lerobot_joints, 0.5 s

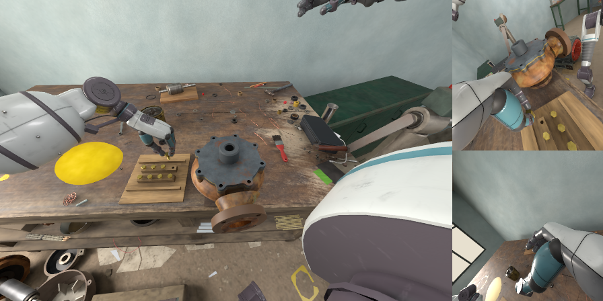R joints 33 137 -50 88 -134 -66 -34, 547 -679 507, 31 87 -38, 94 -34 -2, 84, tips 21 6 153, 30 110 155, 6 110 155. L joints 109 24 -86 90 117 -73 -65, 639 -106 128, -3 -3 -100, 60 80 -4, 2, tips 21 -41 153, 24 -73 155, 9 -55 80. Torso joints 427. Base. Head -38 48. Camera 202 -49 558, 52 -42 -74, -62 -78 0
{"right_j1.pos": 33.3, "right_j2.pos": 137.1, "right_j3.pos": -50.1, "right_j4.pos": 87.9, "right_j5.pos": -133.7, "right_j6.pos": -66.1, "right_j7.pos": -33.8, "right_grip.pos": 70, "right_thumb_x.pos": 21.0, "right_thumb_y.pos": 5.8, "right_thumb_z.pos": 153.2, "right_index_x.pos": 30.2, "right_index_y.pos": 109.9, "right_index_z.pos": 155.0, "right_middle_x.pos": 5.7, "right_middle_y.pos": 110.2, "right_middle_z.pos": 154.8, "left_j1.pos": 109.5, "left_j2.pos": 23.6, "left_j3.pos": -85.6, "left_j4.pos": 90.5, "left_j5.pos": 117.2, "left_j6.pos": -72.8, "left_j7.pos": -65.3, "left_grip.pos": 2, "left_thumb_x.pos": 20.7, "left_thumb_y.pos": -40.9, "left_thumb_z.pos": 153.0, "left_index_x.pos": 24.0, "left_index_y.pos": -72.8, "left_index_z.pos": 154.5, "left_middle_x.pos": 8.7, "left_middle_y.pos": -54.6, "left_middle_z.pos": 79.8, "t1.pos": 426.8, "forward.pos": 0.0, "left.pos": 0.0, "turn_left.pos": 0.0, "pan.pos": -38.4, "tilt.pos": 48.0}

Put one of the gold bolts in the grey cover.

{"right_j1.pos": 33.3, "right_j2.pos": 137.1, "right_j3.pos": -50.1, "right_j4.pos": 87.8, "right_j5.pos": -133.7, "right_j6.pos": -66.2, "right_j7.pos": -33.7, "right_grip.pos": 70, "right_thumb_x.pos": 20.6, "right_thumb_y.pos": 5.7, "right_thumb_z.pos": 153.2, "right_index_x.pos": 30.2, "right_index_y.pos": 110.1, "right_index_z.pos": 154.9, "right_middle_x.pos": 5.5, "right_middle_y.pos": 110.9, "right_middle_z.pos": 154.8, "left_j1.pos": 115.8, "left_j2.pos": 20.2, "left_j3.pos": -82.5, "left_j4.pos": 94.3, "left_j5.pos": 120.0, "left_j6.pos": -73.5, "left_j7.pos": -55.7, "left_grip.pos": 0, "left_thumb_x.pos": 22.4, "left_thumb_y.pos": -53.6, "left_thumb_z.pos": 149.5, "left_index_x.pos": 25.8, "left_index_y.pos": -61.0, "left_index_z.pos": 150.8, "left_middle_x.pos": 8.7, "left_middle_y.pos": -55.7, "left_middle_z.pos": 78.3, "t1.pos": 425.7, "forward.pos": 0.1, "left.pos": 0.0, "turn_left.pos": 0.0, "pan.pos": -38.4, "tilt.pos": 48.0}
